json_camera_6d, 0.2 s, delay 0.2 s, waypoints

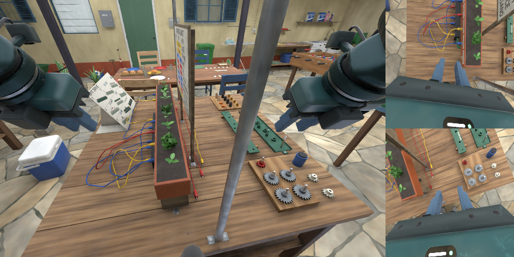R 209 -6 319, -2 42 91, 100 -3 3, 37. L -224 -7 305, -1 41 91, 100 0 1, 25. Base. Head 0 35. Camera 579, 0 -82 -58
{"right": {"position": [0.209, -0.006, 0.319], "rotation": [-0.039, -0.909, 0.416, 0.999, -0.029, 0.030], "gripper": 0.037}, "left": {"position": [-0.224, -0.007, 0.305], "rotation": [0.001, -0.914, 0.406, 1.000, 0.004, 0.007], "gripper": 0.025}, "base": [0.000, 0.000, 0.000], "head": [-0.002, 0.618]}

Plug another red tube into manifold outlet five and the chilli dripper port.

{"right": {"position": [0.163, 0.022, 0.401], "rotation": [-0.233, -0.896, 0.378, 0.962, -0.156, 0.222], "gripper": 0.037}, "left": {"position": [-0.224, -0.008, 0.306], "rotation": [0.001, -0.914, 0.406, 1.000, 0.004, 0.007], "gripper": 0.025}, "base": [0.000, 0.000, 0.000], "head": [-0.003, 0.617]}
